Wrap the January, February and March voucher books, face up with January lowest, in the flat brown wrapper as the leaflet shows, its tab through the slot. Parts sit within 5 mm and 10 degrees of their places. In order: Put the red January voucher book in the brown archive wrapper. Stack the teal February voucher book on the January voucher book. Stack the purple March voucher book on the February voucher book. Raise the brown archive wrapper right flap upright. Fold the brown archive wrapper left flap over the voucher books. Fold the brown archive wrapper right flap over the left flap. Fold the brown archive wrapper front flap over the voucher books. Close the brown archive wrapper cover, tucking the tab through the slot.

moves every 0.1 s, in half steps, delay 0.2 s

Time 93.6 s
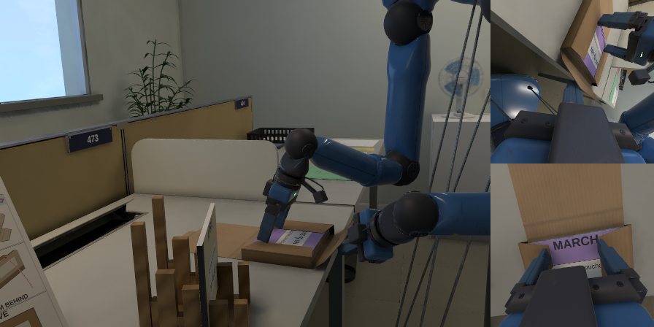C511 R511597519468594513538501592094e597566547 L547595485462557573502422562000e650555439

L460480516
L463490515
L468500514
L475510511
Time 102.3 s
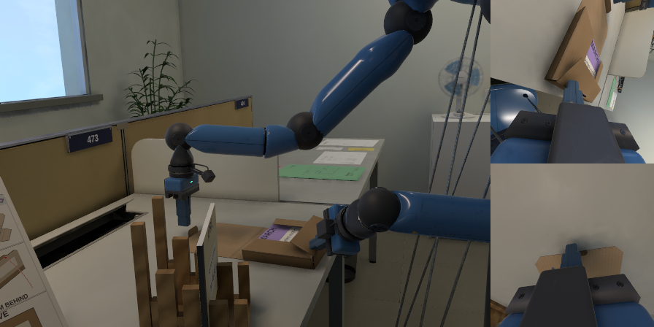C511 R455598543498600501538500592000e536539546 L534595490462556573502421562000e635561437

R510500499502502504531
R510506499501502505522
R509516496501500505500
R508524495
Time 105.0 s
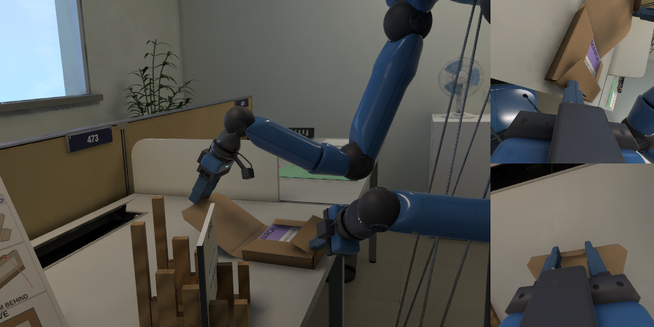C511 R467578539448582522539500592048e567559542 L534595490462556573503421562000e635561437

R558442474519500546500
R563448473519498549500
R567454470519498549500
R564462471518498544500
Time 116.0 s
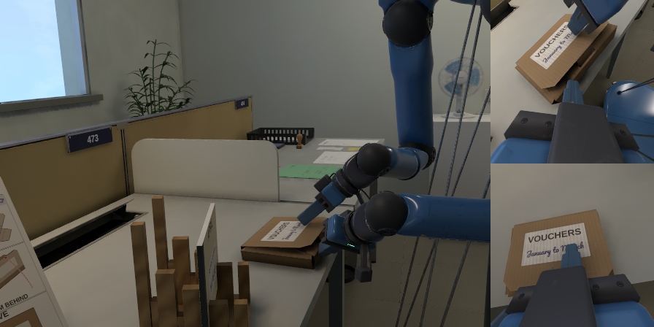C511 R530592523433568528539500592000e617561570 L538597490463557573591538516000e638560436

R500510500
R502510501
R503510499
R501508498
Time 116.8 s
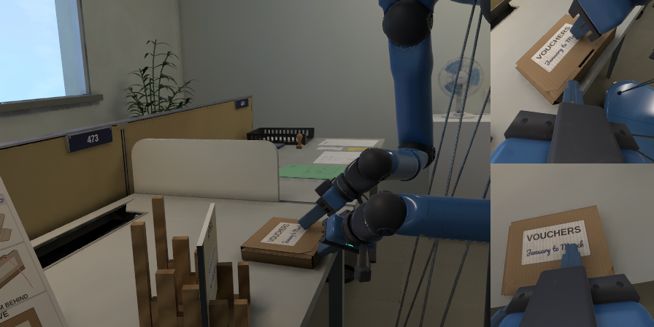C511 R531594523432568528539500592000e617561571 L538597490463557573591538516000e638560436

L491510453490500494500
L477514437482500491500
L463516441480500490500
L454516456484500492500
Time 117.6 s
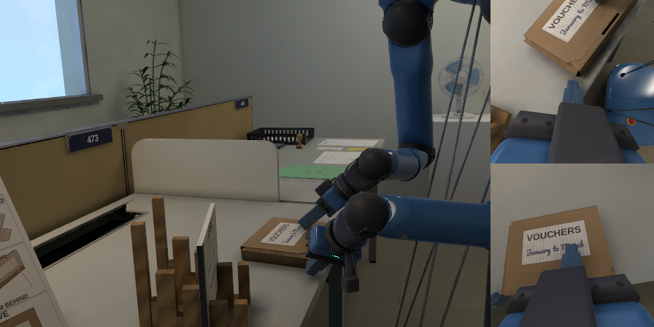C511 R531594523432568528539500592000e617561571 L528602475468570564594533510000e626564441

L496494523
L502494515
L502496508
L502496501
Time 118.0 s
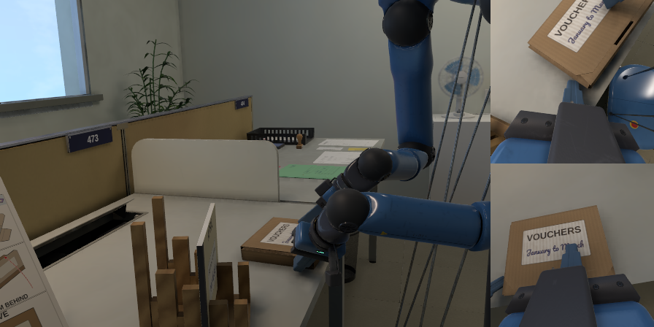C511 R531594523432568528539500592000e617561571 L523602481469571564594533510000e621565440

L500496488
L498496480
L499496483
L497496489
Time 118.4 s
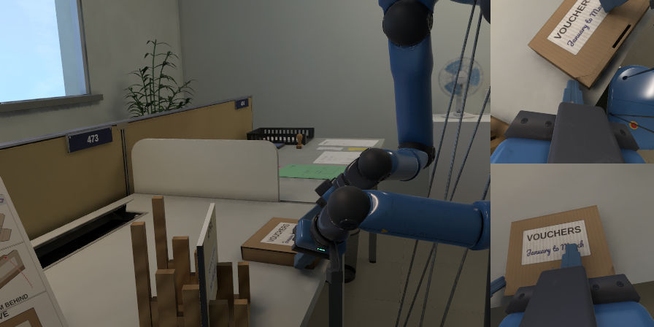C511 R531594523432568528539500592000e617561571 L524601481468571564594533510000e622565440

L499498495
hold
hold
hold
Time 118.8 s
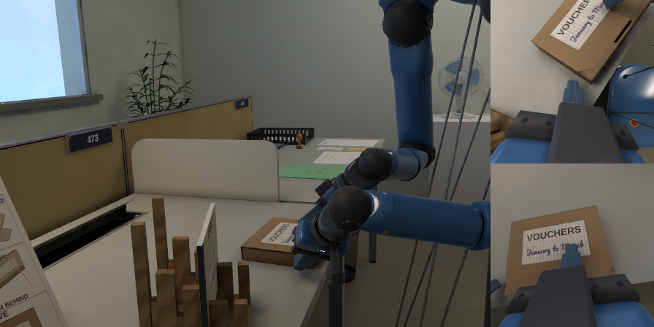C511 R531594523432568528539500592000e617561571 L523600478468570564594533510000e621565441

R497500501 L501496494
R495490501 L506488487
R487472502 L512474477
R483454501500500500529 L519458469500500500523
R473436498 L526438464
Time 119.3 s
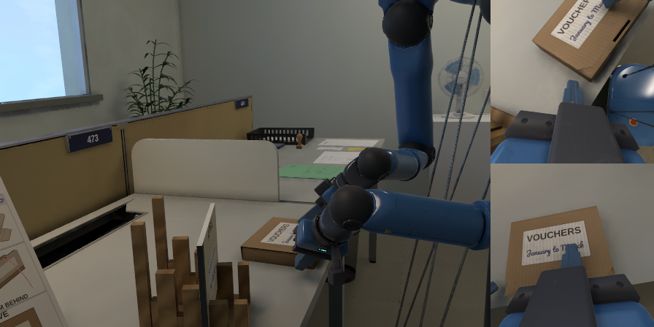C511 R530594523433568528539500592000e617561571 L524599476469570564594533510000e622565441

R465424496500500500540 L532426463500500500540
R464426497500500500540 L536424463500500500540
R469436498500500500540 L534428467500500500540
R479456499500500500540 L526442476500500500540
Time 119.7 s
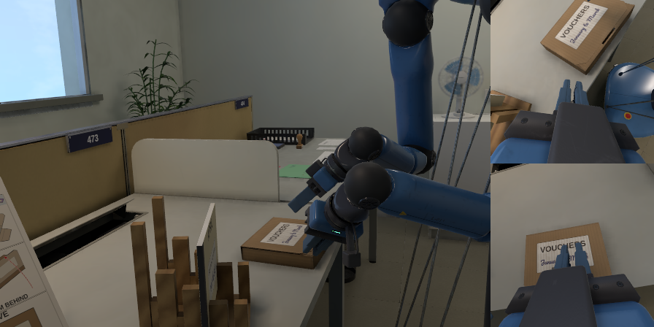C511 R525580523433569528538500592022e614563564 L529586469468570564594533511018e625564443

R488476500502500501540 L518462485500500500540
R496490500502500501529 L509482493500500500533
L503494499
hold
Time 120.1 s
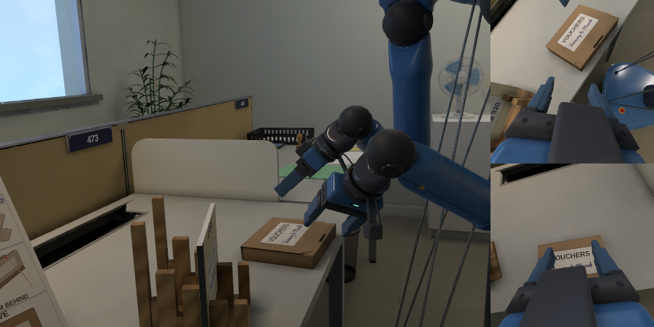C511 R520570522433569528538500592079e609565557 L535573463468570563594533511075e625564445

L500500500
hold
hold
hold
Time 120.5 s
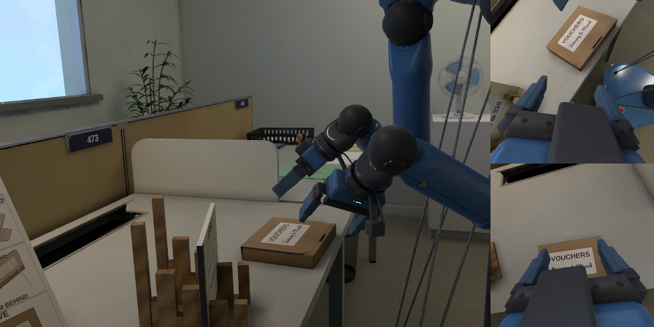C511 R519570522433568528538500592094e609565557 L536573463468570563594533511094e625564446

hold
hold
hold
hold
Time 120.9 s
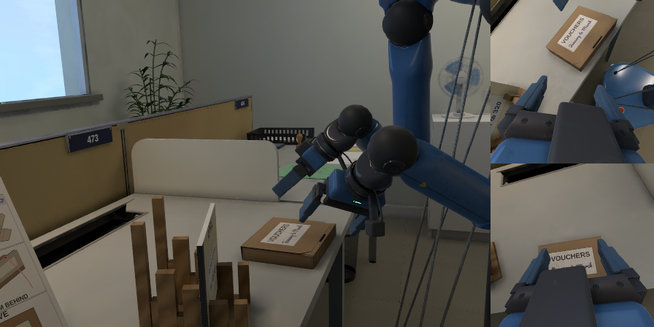C511 R519570522433568528538500592094e609565557 L536573463468570563594533511094e625564446

hold
hold
hold
hold
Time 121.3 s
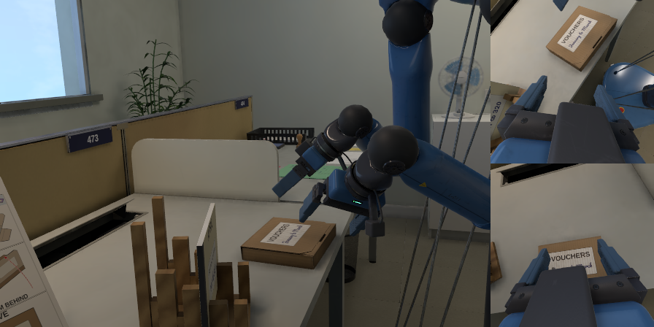C511 R519570522433568528538500592094e609565557 L536573463468570563594533511094e625564446

done
